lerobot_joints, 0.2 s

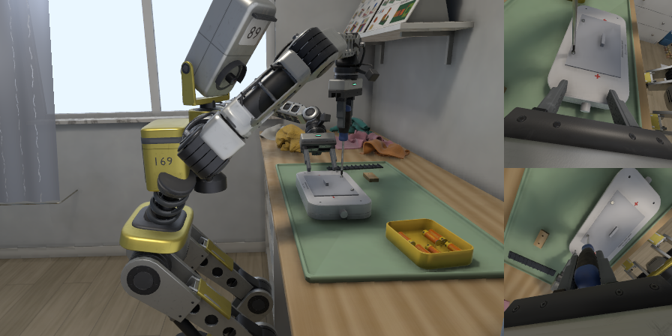R joints 131 -2 -106 67 134 -92 105, 415 56 214, 0 0 -100, -66 -75 0, 29. L joints 108 71 -113 119 136 -50 -63, 372 142 63, 0 -77 -63, -100 0 0, 70. Torso joints 232. Base. Camera 136 -999 383, 1 96 -27, 100 -2 -2
{"right_j1.pos": 131.2, "right_j2.pos": -1.6, "right_j3.pos": -106.4, "right_j4.pos": 67.4, "right_j5.pos": 134.4, "right_j6.pos": -92.5, "right_j7.pos": 105.1, "right_grip.pos": 26, "left_j1.pos": 108.0, "left_j2.pos": 70.7, "left_j3.pos": -112.8, "left_j4.pos": 118.8, "left_j5.pos": 136.2, "left_j6.pos": -49.7, "left_j7.pos": -62.5, "left_grip.pos": 64, "t1.pos": 231.8, "forward.pos": 0.0, "left.pos": 0.0, "turn_left.pos": 0.0}

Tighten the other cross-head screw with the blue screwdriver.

{"right_j1.pos": 127.5, "right_j2.pos": -1.1, "right_j3.pos": -101.0, "right_j4.pos": 67.1, "right_j5.pos": 128.9, "right_j6.pos": -95.2, "right_j7.pos": 78.6, "right_grip.pos": 0, "left_j1.pos": 107.5, "left_j2.pos": 70.4, "left_j3.pos": -113.5, "left_j4.pos": 118.9, "left_j5.pos": 135.0, "left_j6.pos": -49.3, "left_j7.pos": -62.5, "left_grip.pos": 64, "t1.pos": 232.4, "forward.pos": -0.2, "left.pos": 0.0, "turn_left.pos": 0.0}
